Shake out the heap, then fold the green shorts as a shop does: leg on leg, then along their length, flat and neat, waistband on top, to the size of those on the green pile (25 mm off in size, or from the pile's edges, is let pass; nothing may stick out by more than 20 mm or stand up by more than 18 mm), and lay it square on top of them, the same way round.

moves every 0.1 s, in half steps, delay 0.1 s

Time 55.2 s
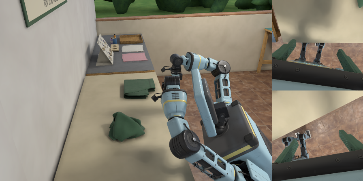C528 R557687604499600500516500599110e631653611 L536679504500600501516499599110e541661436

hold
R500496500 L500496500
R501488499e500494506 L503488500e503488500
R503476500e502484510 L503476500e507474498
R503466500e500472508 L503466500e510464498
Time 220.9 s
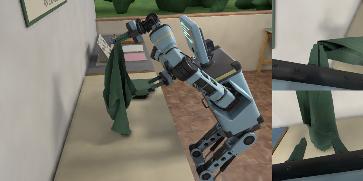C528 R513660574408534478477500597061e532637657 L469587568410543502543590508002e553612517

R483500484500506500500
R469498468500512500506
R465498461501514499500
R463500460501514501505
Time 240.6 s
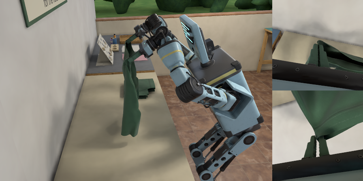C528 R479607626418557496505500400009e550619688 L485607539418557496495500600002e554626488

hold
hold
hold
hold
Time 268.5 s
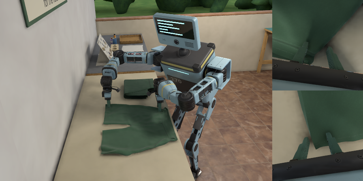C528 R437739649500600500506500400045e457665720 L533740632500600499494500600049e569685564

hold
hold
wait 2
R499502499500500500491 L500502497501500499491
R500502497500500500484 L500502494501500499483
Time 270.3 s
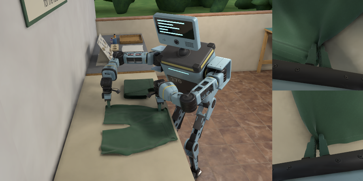C528 R437740645500600500506500400009e456666717 L533741628500600500494500600008e571686561

hold
hold
hold
R500488497 L500492494
R500474492 L500482492
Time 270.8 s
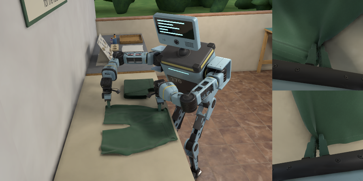C528 R437740645500600500506500400009e456666717 L533741628500600500494500600008e571686561

R500466489 L500476494
R501462487 L500476494
R502460480e498478487 L500478492
R502458474e496478477 L501480490
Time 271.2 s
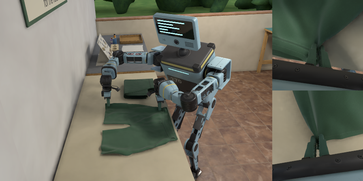C528 R437734643500600499506499400008e456664716 L533736626500600500494500600008e571683560

R502454472 L501482490
R502456472 L501482490
R502454472 L501480490
R502456472 L501482490
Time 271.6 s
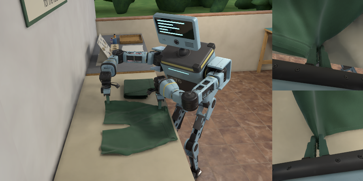C528 R437724637500600500506500400008e455660712 L533732624500600500494500600008e572681558

R502460463 L501486490
R503464456 L501488490
R504468455 L501488490e505486491
R503466453 L501488490
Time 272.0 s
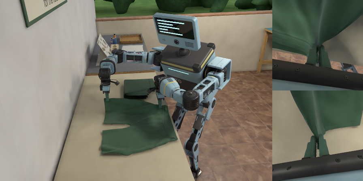C528 R438715629500600500506500400008e455657704 L533728622500600500494500600008e573679556

R503466453 L501490490
R501466455 L500490489
R503466456 L500488489
R504470457e509480456 L501490490e503496497
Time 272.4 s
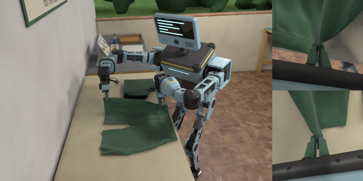C528 R439707619500600500506500400008e455654694 L533726619500600500494500600008e575677555

R503482473 L501494496e503498497
R500492492 Le500498500
hold
hold
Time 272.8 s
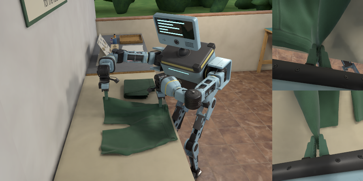C528 R439703613500600500506500400008e456651688 L533724618500600500494500600008e575676554

hold
hold
hold
R500500503
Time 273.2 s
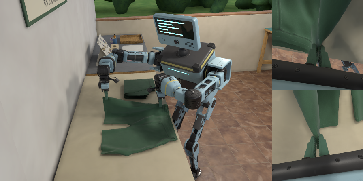C528 R439703613500600500506500400008e456651688 L533724618500600500494500600008e575676554

hold
R500500500
hold
hold
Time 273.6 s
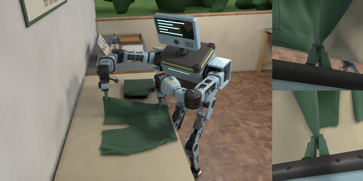C528 R439703613500600500506500400008e456651689 L533724618500600500494500600008e575676554

hold
hold
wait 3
B503503500
B508508500
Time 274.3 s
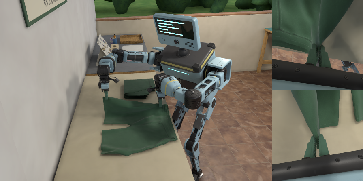C528 R439703613500600500506500400008e456651688 L533724618500600500494500600008e575676554

B513514500
B518519500
B522524500
B526527500
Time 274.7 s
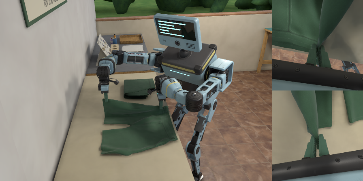C528 R440703604500600499506499400008e457651681 L534724609500600500494500600008e576676546

B529530501
B531533501
B533535500
B534536500
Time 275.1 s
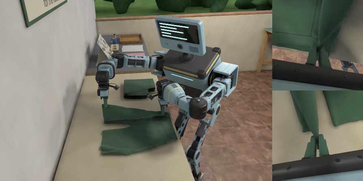C528 R441703584500600499506499400008e458651663 L535724590500600500494500600008e577676528

B533534500
B533534500
B531532500
B528530501
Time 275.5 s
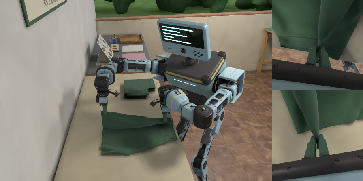C528 R442703563500600500506500400008e459651641 L537724568500600500494500600008e579676507

B525526501
B520521500
B516516500
B511511500
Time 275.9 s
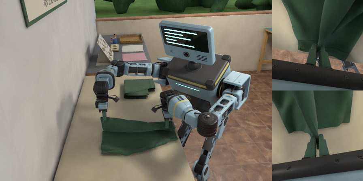C528 R444703548500600500506500400008e461651625 L538724553500600500494500600008e580676490

B506506500
hold
hold
hold
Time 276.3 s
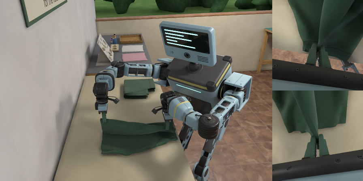C528 R444703545500600500506500400008e461651620 L538724550500600500494500600008e580676486

hold
hold
hold
hold
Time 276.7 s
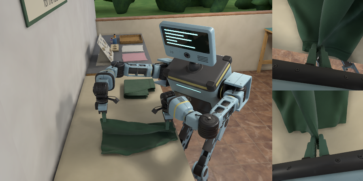C528 R444703545500600500506500400008e461651620 L538724550500600500494500600008e580676486

R501512487504500501500 L500500497506500500500
R501524473507500501500 L500502494513500501500
R500528467510500501500 L500504492516500501500
R500526467510500501500 L500502492516500501500
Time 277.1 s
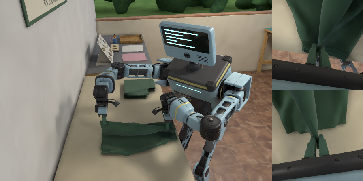C528 R444706541500600503506503400008e461652616 L538725549500600506494494600008e582677484

R500528467510500501500 L498502493516500501500
R499528469507502501500 L500502494516500501500
R500532467507500501500 L501506493516500501500
R500534467507500501500 L501510493517500502500
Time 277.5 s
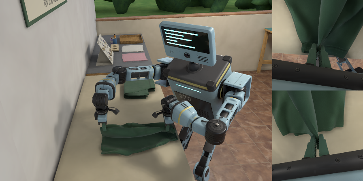C528 R444713534500599510506510401008e464655604 L538725548499598518494482598008e588681481

R502536466506500503500 L500510492518500501500
R502538466504500501500 L500510492518500501500
R500538467506500500500 L501510493517500502495
R500536467504500501500 L501510493517500502500
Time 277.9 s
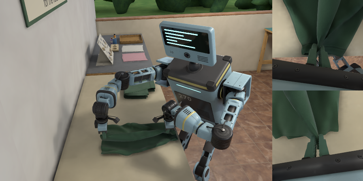C528 R444721526500599515506515401008e469660592 L538728546498595531494469595007e594686478

R501530473 L503510491516500501500
R499524480 L501512493514500500500
R499522483497500500500 L500510494513500501500
R502522483494500500500 L501510493513500501500
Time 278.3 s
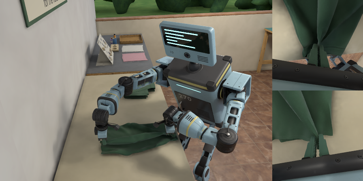C528 R444727521499599517506517402008e475665583 L538730545497591542495458591003e600691477

R501522484 L501510493513500501500
R501520484497500500500 L500510494511500500500
R500512489
L501502499
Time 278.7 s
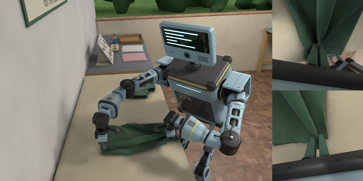C528 R444732518499599514505514401008e478668579 L538732543497587550495450587003e605694476

R500500500 L500500500
hold
hold
hold
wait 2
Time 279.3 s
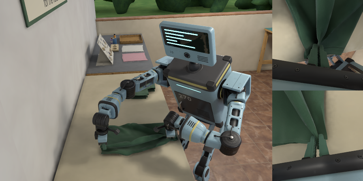C528 R444732518499599514505514401008e479669579 L538732543497587550495450587003e605695476

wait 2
R500500494496500499510 L501500496497500500510
R500502489493500499519 L501502493494500500519
R500502489492500500500 L500502492494500500500
R501502487490500499500 L501502490493500499503
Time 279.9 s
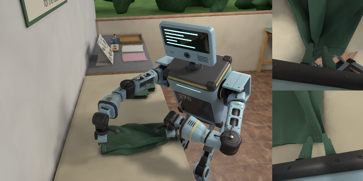C528 R444732516500599511505511401027e479669579 L538732542497588547495453588022e605694476

R502500483489500500500 L501502484490500499500
R502500477489500500504 L501500479489500500504
R501498476487500499500 L501498473487500499500
R502498474487500499500e501494499 L502498472486500498504
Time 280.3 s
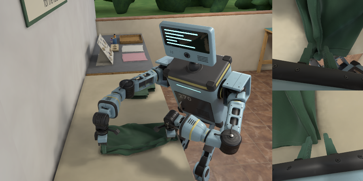C528 R445732512500600502505502400031e477669580 L538732538497591540495460591029e604692475

R501500476487500499500 L502498474486500500500
R501494476487500499505 L502494474486500500503
R505480486492500500500 L502480477484500499500
R507462496494500500504 L499464483482500499504
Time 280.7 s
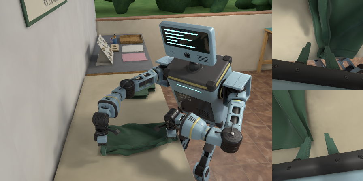C528 R445731507500600493505493400036e478668580 L539731532498595530494470595036e604688474

R507454501493500499500 L500454486480500498500
R507454501493498499504 L500452486480500498504
R507454501494500500500 L501454484480500498500e479450499
R509452505496500499505 L501454484482500499505
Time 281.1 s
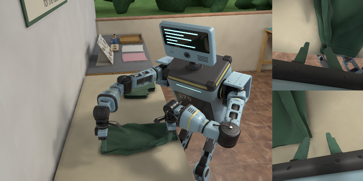C528 R447722507500599488506488401044e474664585 L539721529499599516494484599044e600680474

R511444524500500500500e480464533 L498454487487500499500
R514436543506500500506e477456545 L494456492490500499506
R516434553508500500500e479458546 L491456492493500499500
R517434555510500498505e484458543 L491454492494500500505
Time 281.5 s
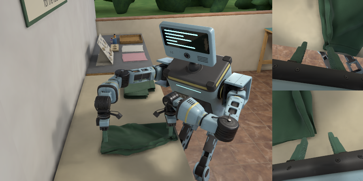C528 R449708513500599489506489401055e469656593 L538711526499600506494494600055e597671474

R516432556511500500500 L493454490496500499500
R517432555510500501506 L491456489496500499506e493456504
R517434555510500498500 L493458490494500500500e492454506
R516436550510500498500 L493460493494500500500e495452506
